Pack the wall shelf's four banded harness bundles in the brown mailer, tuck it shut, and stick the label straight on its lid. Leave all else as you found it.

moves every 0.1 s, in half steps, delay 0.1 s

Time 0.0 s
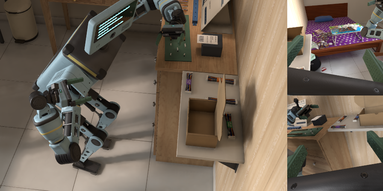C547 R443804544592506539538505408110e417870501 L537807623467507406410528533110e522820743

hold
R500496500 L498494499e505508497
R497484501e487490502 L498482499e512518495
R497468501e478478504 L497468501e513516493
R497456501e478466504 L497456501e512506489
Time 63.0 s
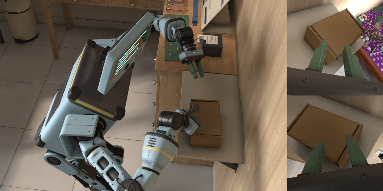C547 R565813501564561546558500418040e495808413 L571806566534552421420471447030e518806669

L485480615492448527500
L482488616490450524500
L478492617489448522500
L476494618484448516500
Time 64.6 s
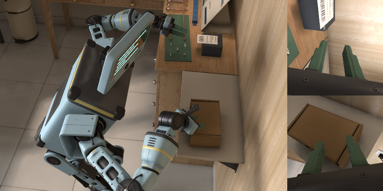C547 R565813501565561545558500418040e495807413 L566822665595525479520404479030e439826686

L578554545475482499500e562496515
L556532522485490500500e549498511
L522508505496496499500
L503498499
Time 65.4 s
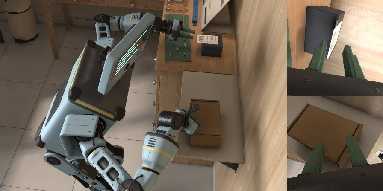C547 R565813501565561545558500418040e496808414 L579831674597521486520402497030e449825688

hold
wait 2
L514508488
L528514477
R503502499 L531514476
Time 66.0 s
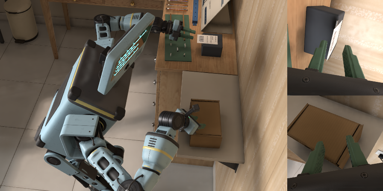C547 R565813502565561545558500418040e496808414 L580832673597521486520402497030e450825689

L528512484
L522508490
L516504495
L509502499
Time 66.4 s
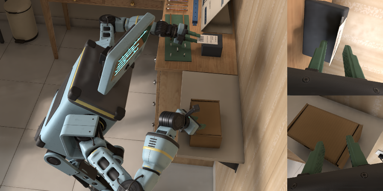C547 R566813501565561545558500418040e496809414 L586834669597521486520402497030e457826689

hold
hold
L500500500500500500470
hold
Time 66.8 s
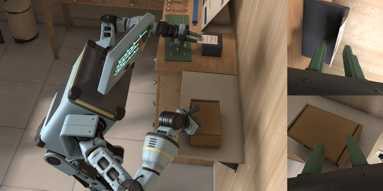C547 R566813501565561545558500418040e496809414 L587835669597521486520402497030e458826689

hold
hold
hold
L494510500
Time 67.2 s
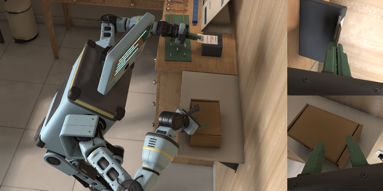C547 R565813501565561545558500418040e496809414 L587833669597519486519402497000e458826689

L489506501
L478500504
L463490503
L450476505
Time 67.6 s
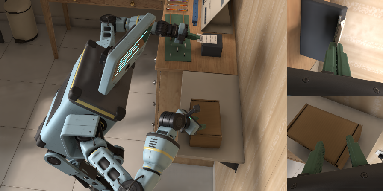C547 R566814501564561545558500418040e496809414 L585833669597520486520402497000e456826689

L452464506
L452452506499500502500
L452446506
L470466503e475504494
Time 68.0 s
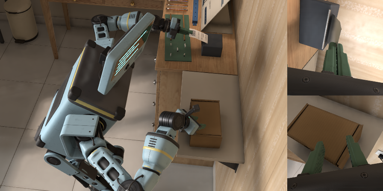C547 R566813501565561546558500418040e496809414 L574824671597521487521402497000e446826688

L489488501e492506498
Le500502500
R500500500
L499496496
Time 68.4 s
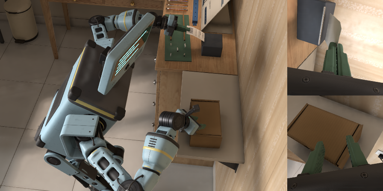C547 R566813501565561545558500418040e496809414 L571821671597521487521402497000e443826687

L489480482500506500500
L481462460502512501500
L485458428502520501500e510496503
L494460398502528501500e531498508
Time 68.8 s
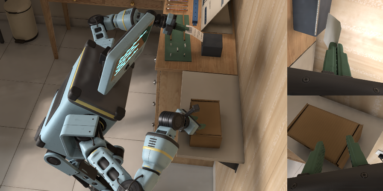C547 R565813501565561545558500418040e496809414 L568816665596521481521402495000e442826687

L504468386502532501500
L509474383501532503500
L511480384501532503500
L511482384502532501500
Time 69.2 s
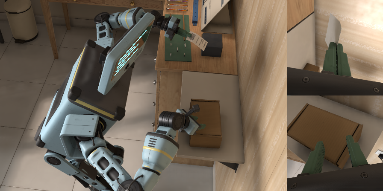C547 R566813501565561545558500418040e496809414 L569809639588523459520403489000e451823689

L512482382501532503500
L512484382499532502500
L514486383499532504500
L513486387501530504500
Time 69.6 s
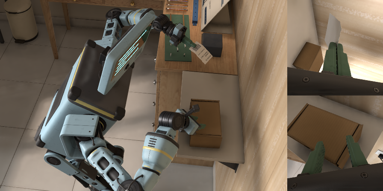C547 R566813501565561545558500418040e496809414 L572806613576525439519403484000e468817690

L513488385506532506500
Re501500498 L514492387513534506500e604458468
L514496387516536503500
L513498387515536500500
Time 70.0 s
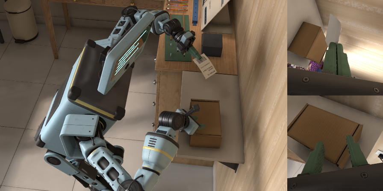C547 R566813501565561545558500418040e496809414 L575803588557532424517405473000e491809685

L513502387511540504500
L513502387510544503500
L511508386508546502500e599488420
L508514387505548504500
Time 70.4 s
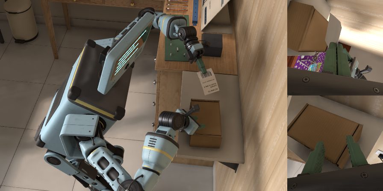C547 R566813501565561545558500418040e496809414 L577804563530540413508409460000e514803672

L506518389503546505500
L502524392500542506500
L499528397501532504500
L497528409499520502500
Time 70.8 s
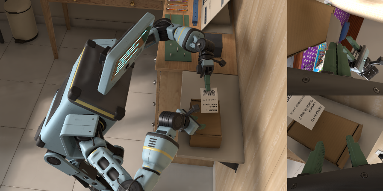C547 R566813501565561545558500418040e496809414 L578808538498543410498410457000e533805651

L498518447
L499506483500502500500
hold
L501500503
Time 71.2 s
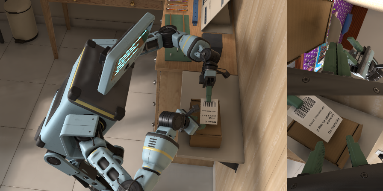C547 R566813501565561545558500418040e496809414 L578811528492543410496410458000e540807639

R504502501500498500482 L499504502
R513512511500484500500 L496518505
R524522524499470502500 L495532509
R530528532500464500500e522520515 L498536506
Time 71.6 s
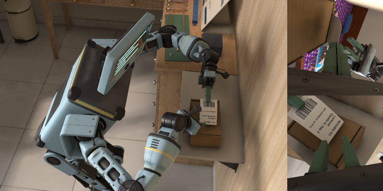C547 R567815503561562550564500423022e497810414 L577814529492543410496410458000e539808640

R529530534502464501500e524518518 L499530502
R525534533502464501500 L500528506504502499500
R523534534501464498500 L500530513511502499500
R520534531501466498500 L502532513513500500500
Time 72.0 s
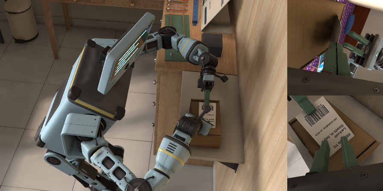C547 R574822510544562565583500444022e502814418 L577821531491545411495411455000e539811642

R515532526502468501500 L501530511513500500500
R509530519500472500500 L500528508513500500500
R505524512500480500500 L500524508511500499500
R502520507500490500500 L500514506507500498500
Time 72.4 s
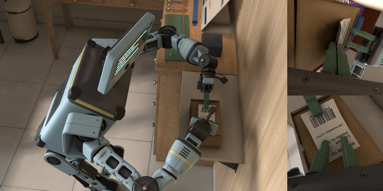C547 R577829516529562573593500463022e508820424 L577827533492553416495415447000e539811642

R501518503 L501504503503500499516
R500512500 L500500500
hold
hold
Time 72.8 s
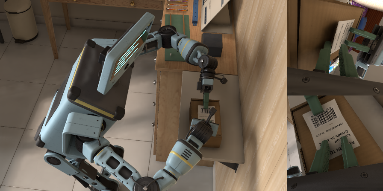C547 R577830516528561574594499466022e509822425 L577829533492555417495416446016e539810642

hold
hold
R501508498 L503494505
L503484511
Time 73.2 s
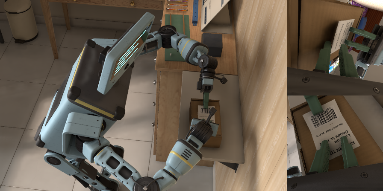C547 R577830516528561574594499466022e509823425 L577829533492555417495416446016e538810642

R500506500 L503474524
L503468539
L505458550e483478528
R500504500 L504454556501500498540
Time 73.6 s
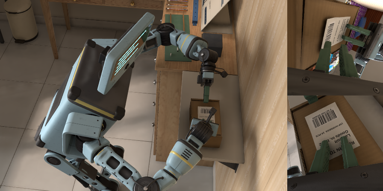C547 R577830516527561574594499466022e509822425 L578822540492555417495416446016e537809645

R501494503 L496456560501498490540
R501482511 L488460565502498482540
R503482537 L482462572501498475540
R505496558 L478468571503496471540
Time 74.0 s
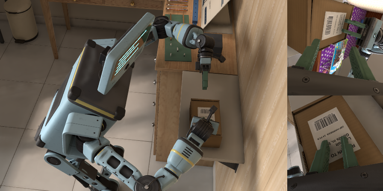C547 R577829517527562574594500466022e510821426 L577814552497556417489417445055e530804655

R505512545 L478470571503496471540
R502522520 L478468571503496471527
R499518504 L478466569503496471500
R500504500 L478468564503496471500
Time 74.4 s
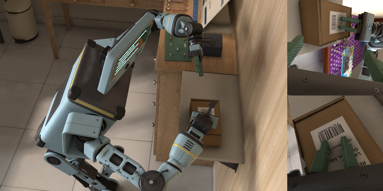C547 R578830526527561574594500466022e514821431 L572806570515556418471423443110e519803668

R501494504 L487482540501498484500
R502482513
R506484533 L503502499
R506496554
